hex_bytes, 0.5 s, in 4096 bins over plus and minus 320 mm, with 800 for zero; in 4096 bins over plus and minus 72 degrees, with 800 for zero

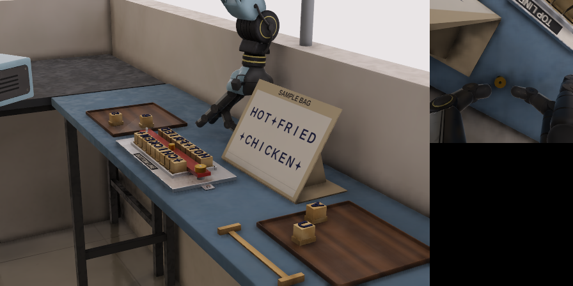R 82 509 1548, -9 99 -10, -85 -2 52, 36, tips 0 -31 158, 30 123 158, 0 28 160, -30 124 157. Camera 535, 0 33 95, 100 0 0

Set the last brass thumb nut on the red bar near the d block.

80180080A7FF800807C47800800800800800800800800800800800800
